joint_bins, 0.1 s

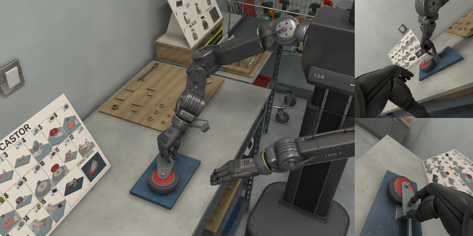R joints 31 59 -35 98 36 -69 52, 553 -395 71, 0 0 -100, 92 -39 0, 1, tips 11 29 105, 20 47 106, 5 38 59, -8 34 54, -18 35 47. L joints 85 3 -106 64 102 -19 -11, 588 -168 117, 12 -27 -96, -41 87 -29, 81, tips 13 10 103, 18 -89 104, 3 -90 105, -11 -90 102, -24 -88 86. Torso joints 770. Base. Camera 1316 101 938, -68 -41 -61, -52 85 0

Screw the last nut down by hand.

128 128 128 128 128 128 128 0 124 122 130 130 134 130 128 128 128 128 128 128 128 128 128 128 128 128 128 128 128 128 255 128 128 128 128 128 128 128 128 128 128 128 128 128 128 128 128 128 128 128
